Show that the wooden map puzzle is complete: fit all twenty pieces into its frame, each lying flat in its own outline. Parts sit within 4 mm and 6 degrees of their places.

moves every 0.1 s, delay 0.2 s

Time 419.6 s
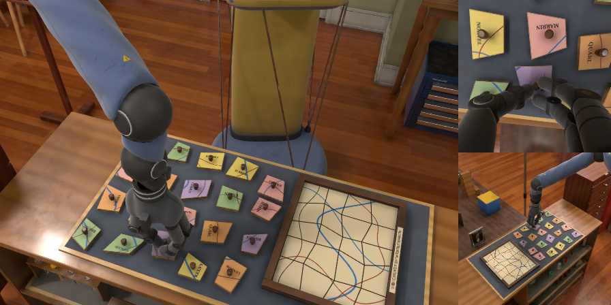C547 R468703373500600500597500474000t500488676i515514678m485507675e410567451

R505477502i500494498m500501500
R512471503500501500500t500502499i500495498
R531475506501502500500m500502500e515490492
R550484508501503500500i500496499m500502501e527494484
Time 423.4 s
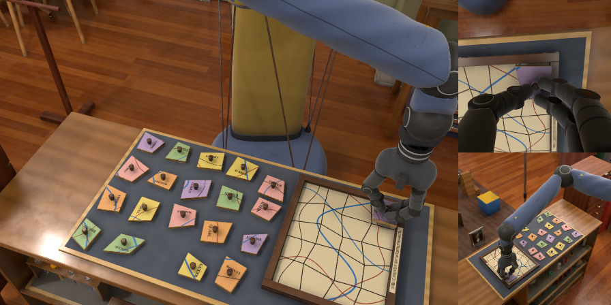C547 R589697392500600500590500456003t500486676i515514678m485510677e494572427

R501504501t500502499m500501500
R501506501
R502504502
R503502502
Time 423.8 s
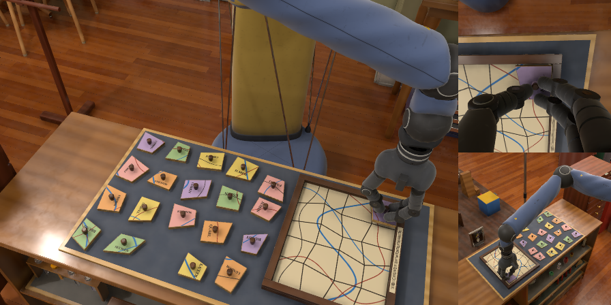C547 R589698392500600500591500459003t500486676i515514678m485510677e495572427

R503502502t500503499m500499500
R501502502i500496499
Rt500501500i500499500m500499500
Rt500499500i500501500m500501500
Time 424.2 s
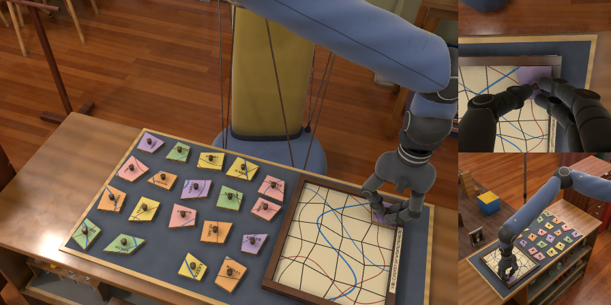C547 R590700392500600500591500458003t500486676i515514678m485510677e496574427

R501500501t500497500i500502500m500503500
Rt500496500i500503500m500505500
Rt500495500i500505500m500506500
Rt500495500i500505500
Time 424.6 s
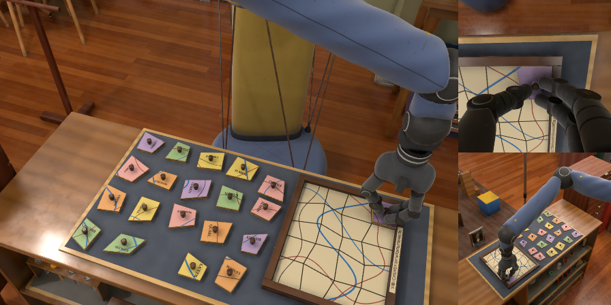C547 R590700392500600500591500458005t500485676i515515678m485511677e496574427

Ri500505500
R501498501t500497500i500504500
R501494501
R499489502i500501500m500501500
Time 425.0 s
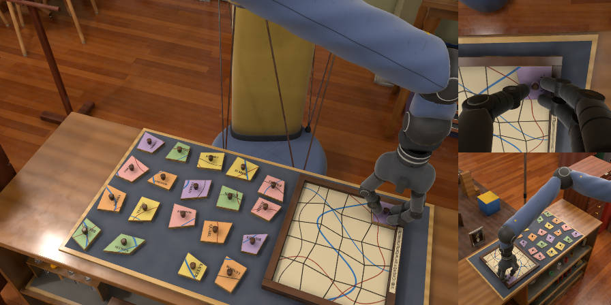C547 R590700392500600500591500458014t500480676i515519678m485516677e496574427

R492483505i500499501m500502501
R483481509500501500500t500502501i500497500m500501501e479486501
R466485515500502500500t500501500i500499500
R451492522500503500500t500505499i500497499m500496499
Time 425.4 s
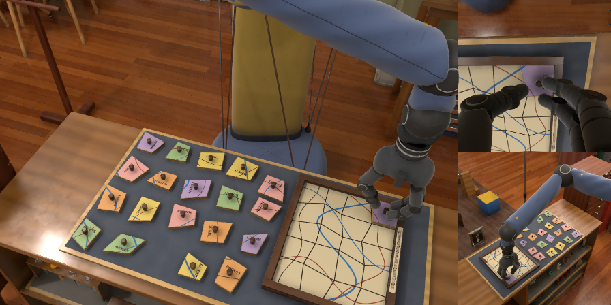C547 R588695393500600500591500458017t500479676i515521678m485517677e494572427

R439497526500503500500t500501500i500499500m500499500e437498504
R434499528501503500500t500504499i500496499m500497499e433496508
R432499529501503500500t500499500i500499500m500500501e431496512
R433499530501503500500t500503499i500498499m500498499e433500515
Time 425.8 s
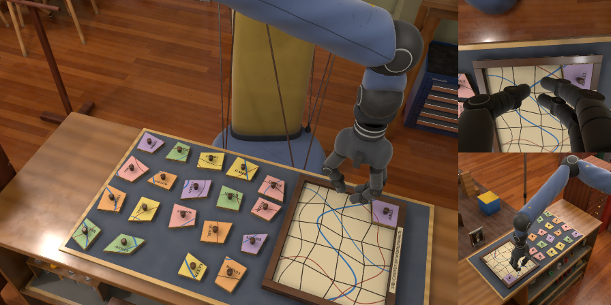C547 R566693402500600499589499455012t500482676i515518678m485516678e473568428

R432499530501503501500t500498501i500500501m500502501e432499519
R432500530501503501500t500499501e433500523
R436500529501503501500e437500525
R443499526501503501500m500501500e444500525
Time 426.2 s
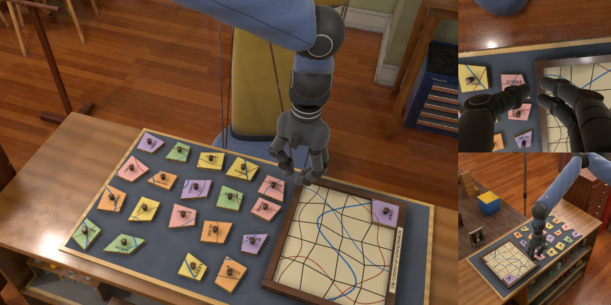C547 R538693415501600499587499451011t500483676i515517678m485515678e444566435

R453501521501503501500
R464505516501503501500
R478507510501502501500
R489507506
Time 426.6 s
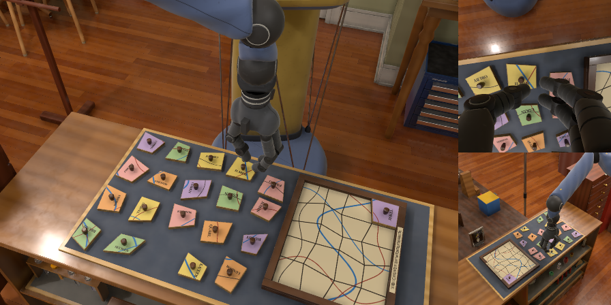C547 R515693425501600499585499447013t500482676i515517678m485517678e420566446

R497504503
hold
R500498501
R500498501500501500500
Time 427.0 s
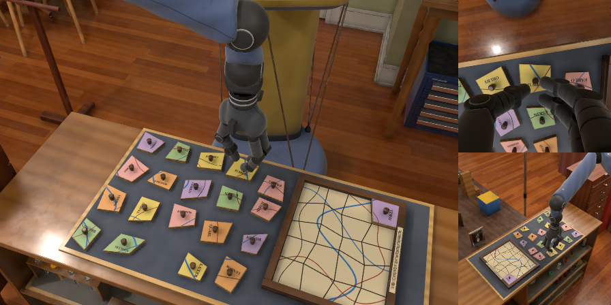C547 R511696427500600500584500446013t500482676i515517678m485517678e414568449

hold
hold
hold
hold
hold
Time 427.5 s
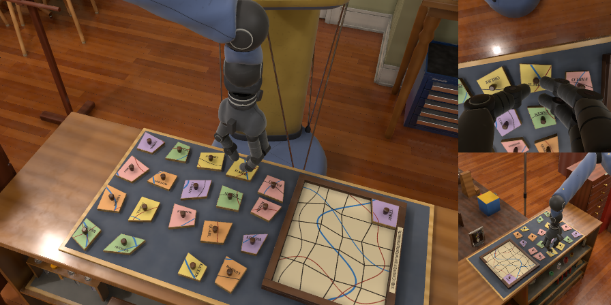C547 R510696427500600500584500446013t500482676i515517678m485517678e414568449

R502498501
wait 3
R500504501
R499510500
R499514500e500508499
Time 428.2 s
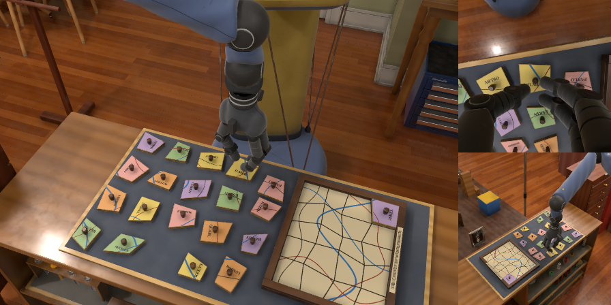C547 R511696427500600500584500446013t500482676i515517678m485517678e414568449

R500514501
R501510501
R501506501t500504500i500495500m500496500
Rt500502499i500497499m500498499
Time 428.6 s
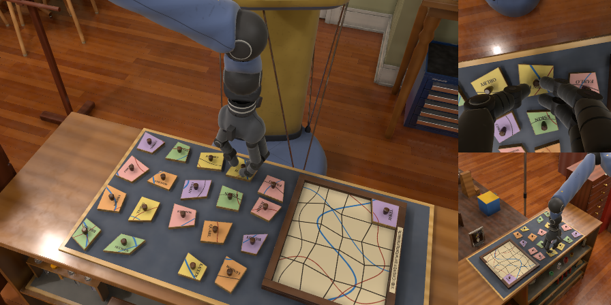C547 R510701427500600500584500446013t500482676i515517678m485517678e415571448

Rt500505498i500495498m500496498
R501500501t500507497i500494497m500495498
Rt500508497i500494497m500495498
Ri500494498
